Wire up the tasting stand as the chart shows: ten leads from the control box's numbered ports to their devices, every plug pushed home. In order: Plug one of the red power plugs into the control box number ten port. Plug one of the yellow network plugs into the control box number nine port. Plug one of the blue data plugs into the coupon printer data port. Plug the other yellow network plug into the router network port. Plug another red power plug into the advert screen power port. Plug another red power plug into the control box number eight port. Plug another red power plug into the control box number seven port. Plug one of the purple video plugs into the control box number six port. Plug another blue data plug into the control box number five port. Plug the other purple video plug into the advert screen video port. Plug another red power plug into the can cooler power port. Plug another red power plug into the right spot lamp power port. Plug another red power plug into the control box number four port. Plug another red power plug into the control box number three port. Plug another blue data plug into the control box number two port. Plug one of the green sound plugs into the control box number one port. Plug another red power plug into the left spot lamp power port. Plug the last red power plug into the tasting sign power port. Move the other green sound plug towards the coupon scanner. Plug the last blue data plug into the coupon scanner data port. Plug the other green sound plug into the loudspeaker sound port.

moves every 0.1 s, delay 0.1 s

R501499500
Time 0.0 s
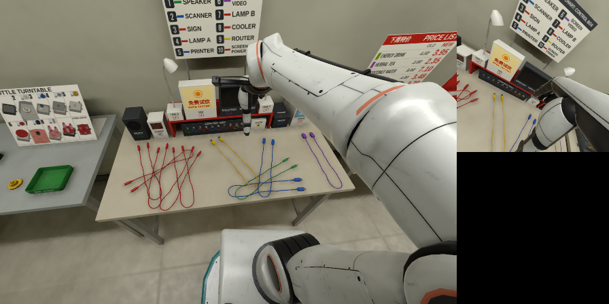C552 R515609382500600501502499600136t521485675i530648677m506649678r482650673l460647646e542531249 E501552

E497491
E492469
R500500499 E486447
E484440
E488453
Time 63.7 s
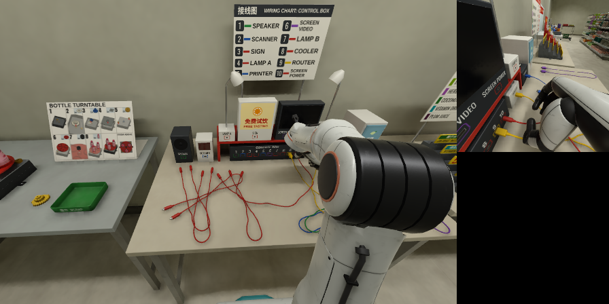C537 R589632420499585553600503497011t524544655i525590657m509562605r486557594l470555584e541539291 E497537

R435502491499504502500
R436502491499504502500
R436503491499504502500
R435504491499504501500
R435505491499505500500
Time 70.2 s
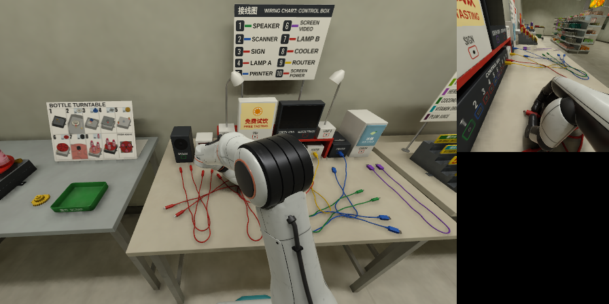C537 R521654411516585550595500470000t525554653i526581656m509562599r486557589l470557580e516548306 E497537

Ri501494498m500500496r500501496l500501497
Rm500500496r500501496l500501497
Rt501506498m500500496r500501496l500501497
hold
Rm500501497r499502498l500501498
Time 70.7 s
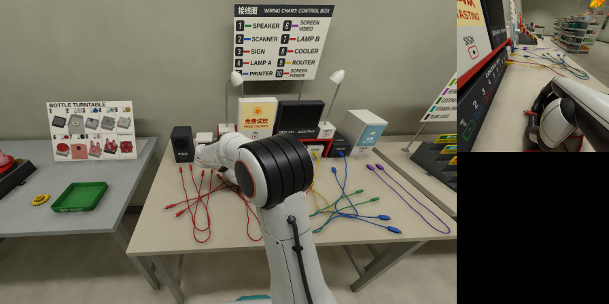C537 R521653411516585550595500470000t524554653i526581656m509562593r486558583l470558575e516548306 E497537

hold
Ri501494497m500502498r499502499
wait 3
R501500500r500501499
hold
hold
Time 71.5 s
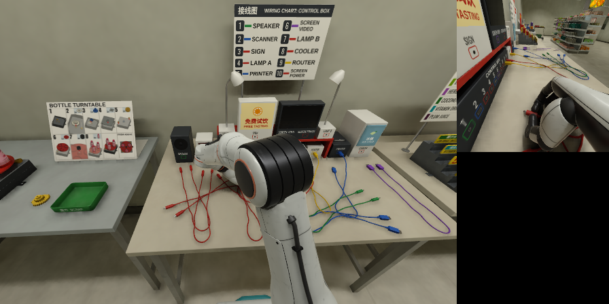C537 R521653411516585550595500470000t525554654i526581656m509564588r486560580l469560572e516548306 E497537

R502498499501500501500
R503486499502499502500
R507473500503498503500
R522463502503496504500
R539461505501494505500
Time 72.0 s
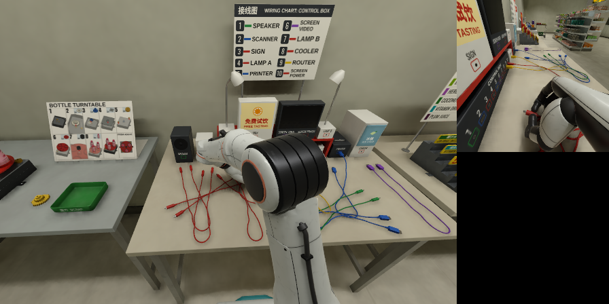C537 R523646411512584553596504472000t525554654i526581656m509564588r486561580l469559572e519545302 E497537

R552465507499493505500
R558472507498494503500
R561476508499494501500
R560478508500494500500
R560478508500494499500
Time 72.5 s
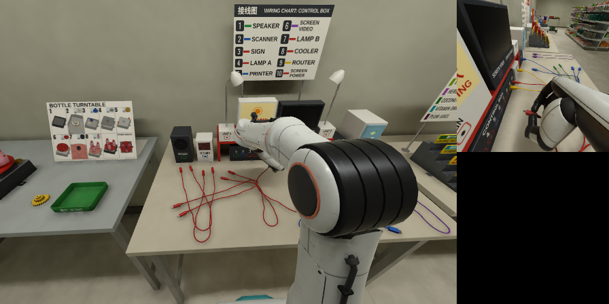C537 R552630415500586552598509484000t525554654i526581656m509564588r486561580l469560572e532538290 E497537

R560477508501494498500
R560477508501494497500
R560478509502494496500
R557481516502493495500
R552485523501492494500
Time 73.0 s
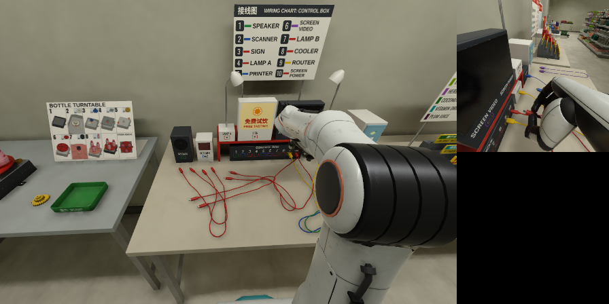C537 R584619421497586552600506497000t525554654i526581656m509564588r486561580l469560572e539537286 E497537

R532494528501493494500
R513501529501494496500
R503503520
R500501507501499498500
hold
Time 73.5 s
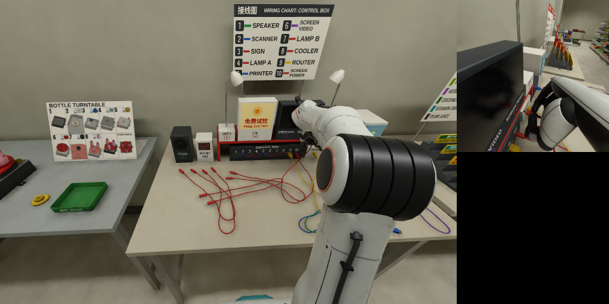C537 R596617433496586551600500508000t525554654i526581656m509564588r486561580l469560572e544541296 E497537

hold
hold
hold
hold
R499499499
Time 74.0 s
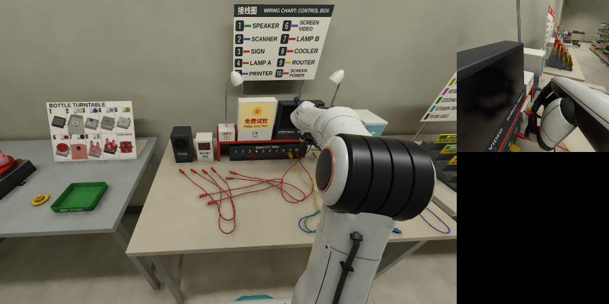C537 R595617433497586551600499508000t525554654i526581656m509564588r486561580l469560572e543541296 E497537

hold
hold
hold
R500499505499500500500t501510496i502490496m500500501
R499498509498500500500t501512494i502489494
